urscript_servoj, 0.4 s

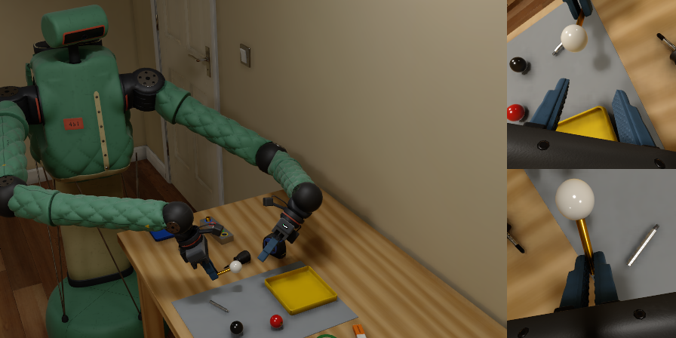R joints 83 8 -85 67 89 -66 -18, 933 213 65, 11 41 -91, 97 -26 0, 8. L joints 58 44 -42 73 -80 84 -108, 943 360 90, 11 -70 -70, -77 38 -51, 50. Torso joints 584. Camera 2347 -207 1117, -84 32 -44, 37 93 -2
servoj([1.4410, 0.1409, -1.4846, 1.1674, 1.5532, -1.1584, -0.3172]) # right
rq_move(237) # right
servoj([1.0088, 0.7655, -0.7253, 1.2733, -1.3886, 1.4606, -1.8874]) # left
rq_move(138) # left
set_torso([0.584])

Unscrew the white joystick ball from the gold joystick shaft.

servoj([1.3932, 0.1336, -1.5046, 1.1389, 1.5449, -1.1154, -0.3740]) # right
rq_move(255) # right
servoj([0.9800, 0.7295, -0.7480, 1.3144, -1.4208, 1.4001, -1.8469]) # left
set_torso([0.586])
